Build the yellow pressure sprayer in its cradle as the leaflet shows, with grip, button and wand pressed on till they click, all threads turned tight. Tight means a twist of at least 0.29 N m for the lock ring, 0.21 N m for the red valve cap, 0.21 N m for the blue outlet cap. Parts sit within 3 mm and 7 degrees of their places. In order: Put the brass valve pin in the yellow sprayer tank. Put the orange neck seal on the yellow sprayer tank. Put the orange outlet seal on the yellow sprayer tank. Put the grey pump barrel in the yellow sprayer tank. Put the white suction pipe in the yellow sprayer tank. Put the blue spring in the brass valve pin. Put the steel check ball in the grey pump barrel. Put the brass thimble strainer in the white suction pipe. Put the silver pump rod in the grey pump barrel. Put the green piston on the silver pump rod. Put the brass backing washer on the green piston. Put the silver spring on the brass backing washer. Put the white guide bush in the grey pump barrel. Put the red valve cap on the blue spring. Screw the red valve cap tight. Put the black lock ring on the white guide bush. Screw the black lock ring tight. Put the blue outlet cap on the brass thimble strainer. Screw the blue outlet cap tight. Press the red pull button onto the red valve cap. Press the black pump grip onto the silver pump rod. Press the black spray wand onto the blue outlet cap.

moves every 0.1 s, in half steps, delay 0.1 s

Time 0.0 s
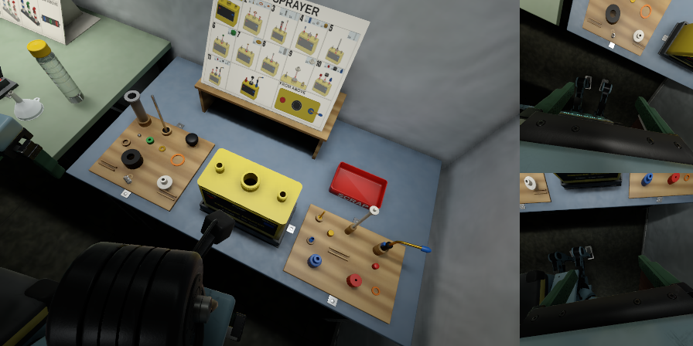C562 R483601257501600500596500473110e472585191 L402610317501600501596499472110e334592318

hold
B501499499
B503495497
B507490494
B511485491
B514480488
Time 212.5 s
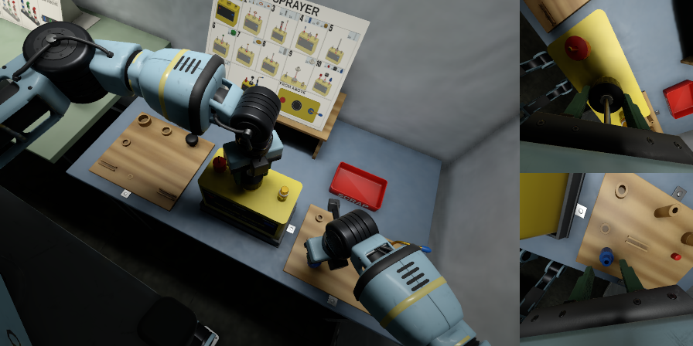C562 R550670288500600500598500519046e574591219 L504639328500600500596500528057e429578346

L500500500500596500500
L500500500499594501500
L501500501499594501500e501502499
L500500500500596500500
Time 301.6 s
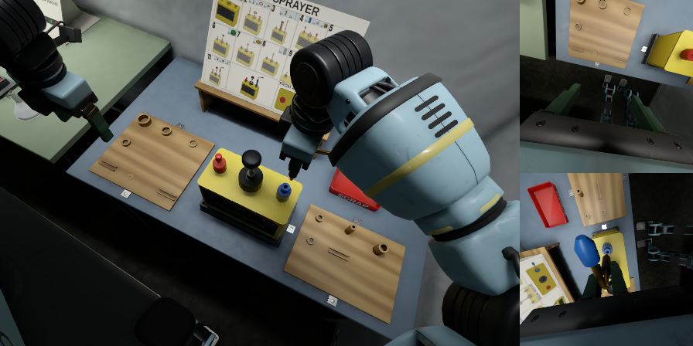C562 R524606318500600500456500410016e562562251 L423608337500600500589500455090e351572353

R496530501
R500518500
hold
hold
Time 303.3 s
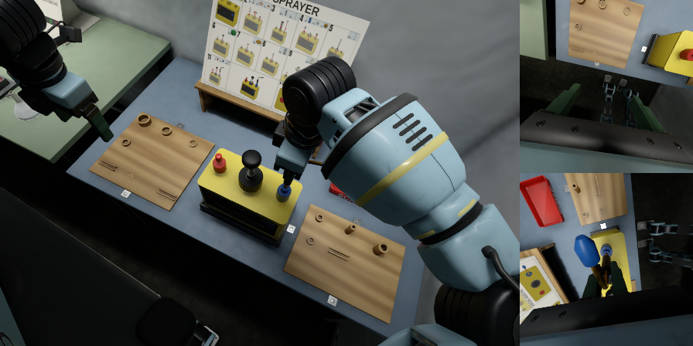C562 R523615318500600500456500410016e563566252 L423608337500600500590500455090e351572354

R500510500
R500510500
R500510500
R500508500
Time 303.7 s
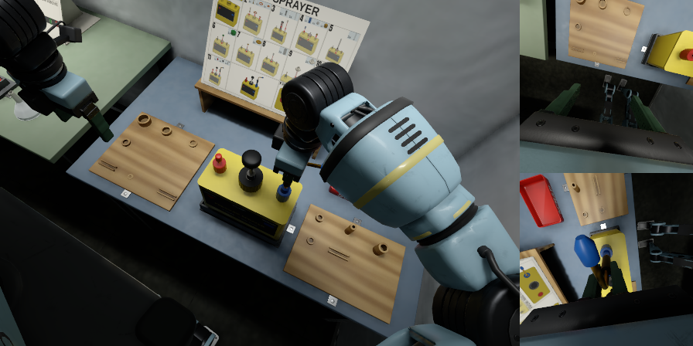C562 R523617318500600500456500410016e563568252 L423608337500600500590500455090e351572354

R500508500
R500508500
hold
hold
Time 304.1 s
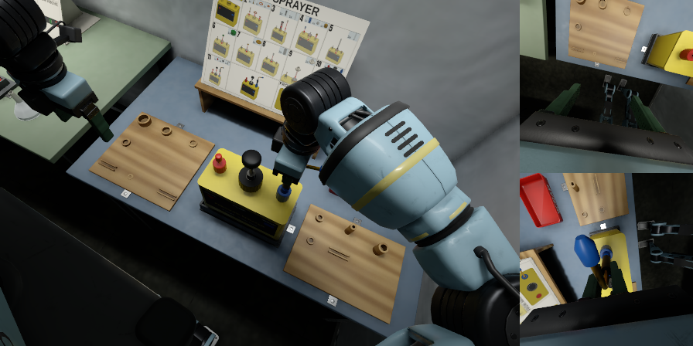C562 R523619318500600500456500410016e563569252 L423608337500600500590500455090e351572354

hold
R500502500
R500506500
R500510500
R500512500e499498501
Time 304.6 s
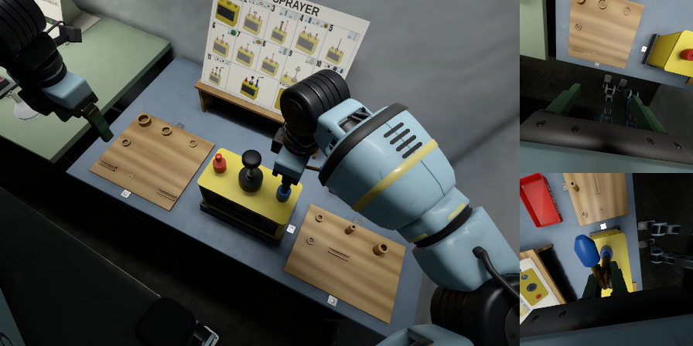C562 R523619318500600500456500410016e563569252 L423608337500600500590500455090e351572354

R501516499
R501520499
R501526499
R501530499
R501534499
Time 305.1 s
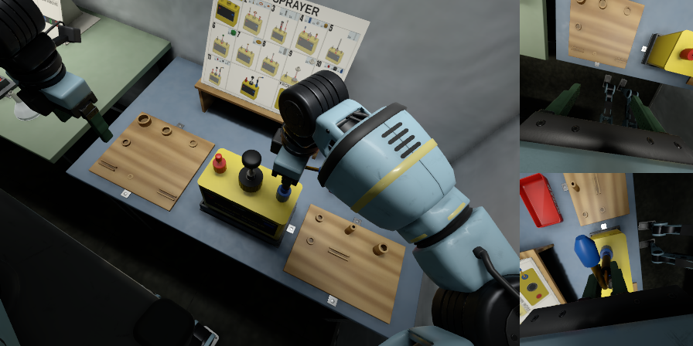C562 R523620318501600501456501410016e563568252 L423608336500600500590500455090e351572353

R503502503500500500500
R503500500
hold
hold
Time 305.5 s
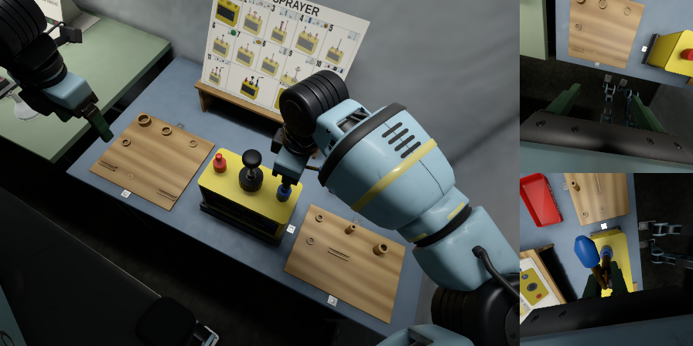C562 R523620318500600501456501410016e563568252 L423608337500600500590500455090e351572354

hold
hold
R501498499497502500500
R501496499
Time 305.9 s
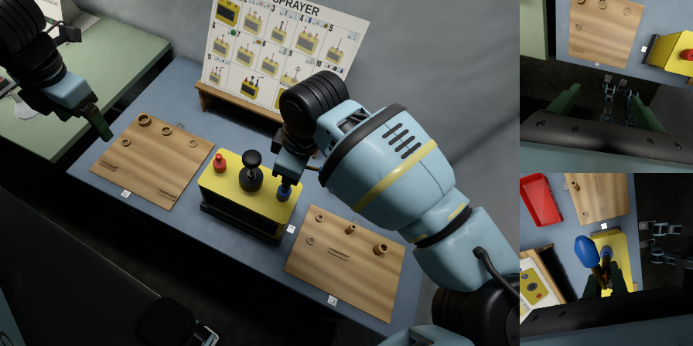C562 R523620318500600501456501410016e563568252 L423608337500600500590500455090e351572353

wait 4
R500496497499500501500
hold
hold
R500500500500500500500
hold
hold
hold
R500500500500500500513
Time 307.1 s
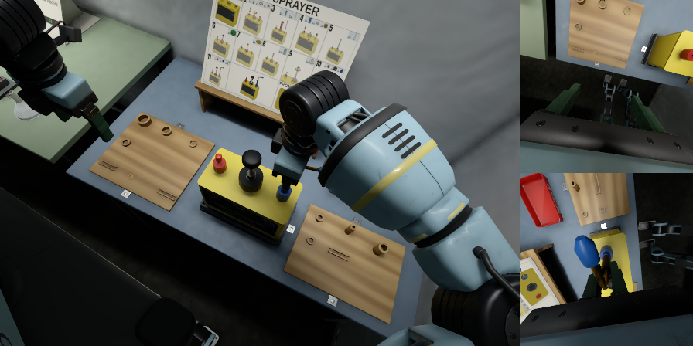C562 R523620318500600501456501410016e563568252 L423608337500600500590500455090e351572354

hold
hold
hold
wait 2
R501480499499500501500
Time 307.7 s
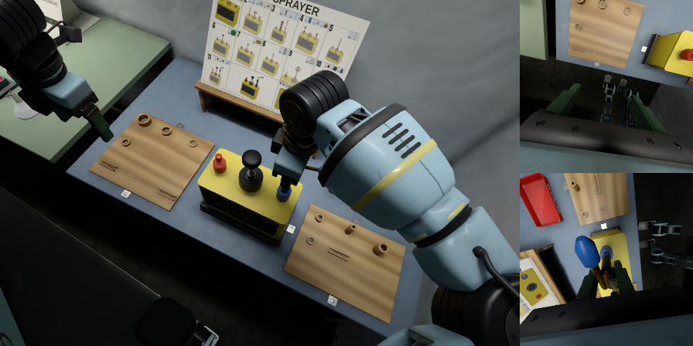C562 R523620318500600501456501410029e563568252 L423608337500600500590500455090e351572354

R501458499
R500430500
R500414500
R503412497
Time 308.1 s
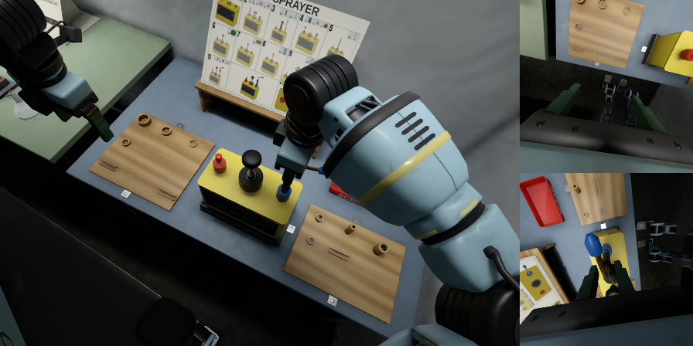C562 R524614318500600500456500410029e562565252 L423608337500600500590500455090e351572354

R509424489499496499540e491462490
R524452470500478500540
R539480451500454500540
R552500433499436501540
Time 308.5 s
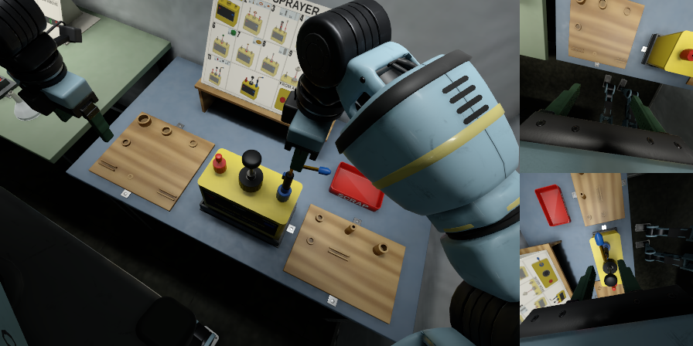C562 R526595315500600500462500407048e561558249 L423608337500600500590500455090e351573354

R558508425499426501528
R560510420499422501500
R560510420500422500500e531532412
R561510419500422500500e522526412
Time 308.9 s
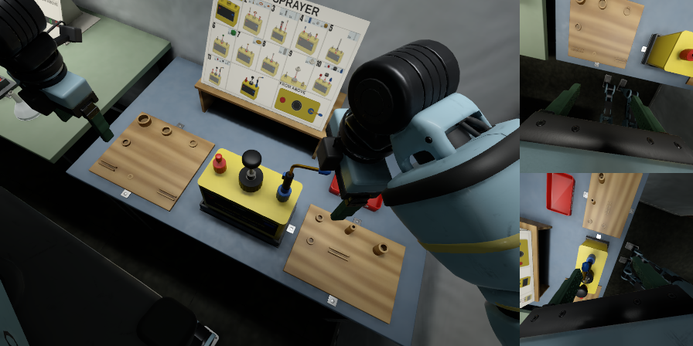C562 R538596299499600500513500401090e569565233 L423608337500600500590500455090e351573354

R561510419499420501500
R560512420499420501500
R558512425500424500500
R552518433500434500500
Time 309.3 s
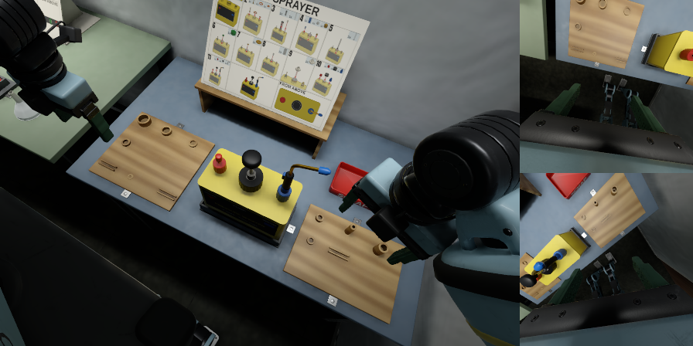C562 R551599281499600500566500425090e573572213 L423608337500600500590500455090e351572353

R542528445497448500500
R524532467497470500500
R509530486
R503518497
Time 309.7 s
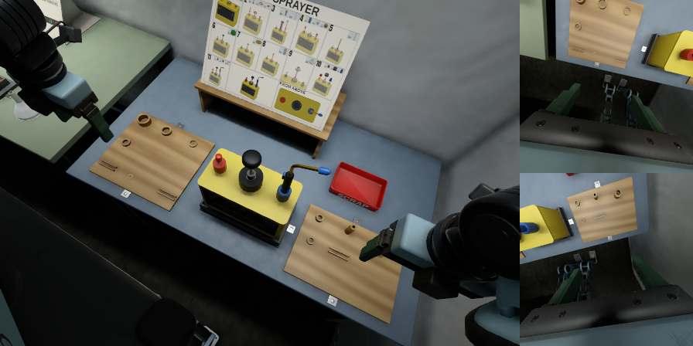C562 R559604269499600499589500455090e573578200 L423608337500600500590500455090e351572353

hold
hold
hold
hold
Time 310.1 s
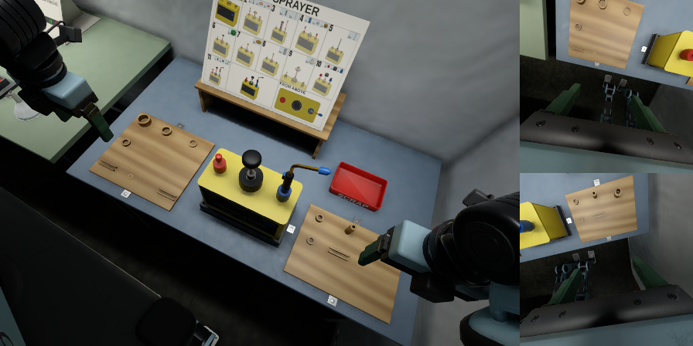C562 R560606269500600499590500456090e573579199 L423608337500600500590500455090e351572353

hold
hold
hold
hold
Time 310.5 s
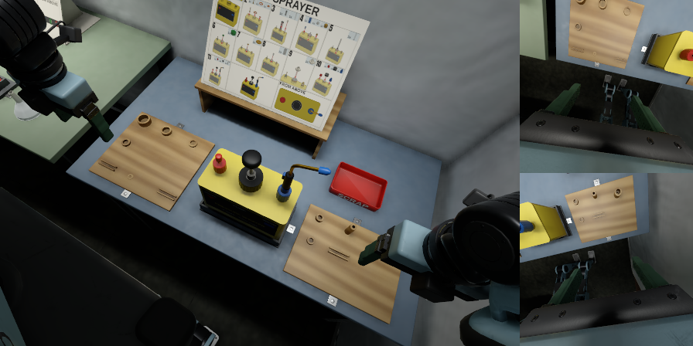C562 R560606269500600499590500455090e573579199 L423608337500600500590500455090e351572354

hold
hold
hold
hold
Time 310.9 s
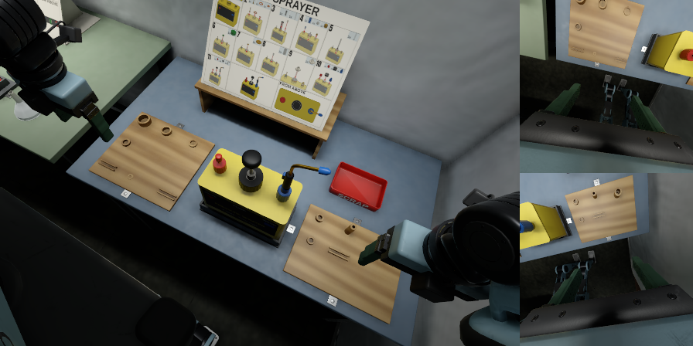C562 R560606269500600499590500455090e573579199 L423608337500600500590500455090e351572354

done
